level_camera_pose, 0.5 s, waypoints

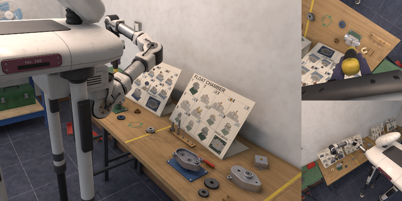R -175 458 1449, 8 100 -4, -98 9 18, 31. Base. Camera 753, 2 43 90, 100 -6 0
R456615612508600496402509518031 B500500500

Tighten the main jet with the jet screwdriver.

R460615612500600498409501541022
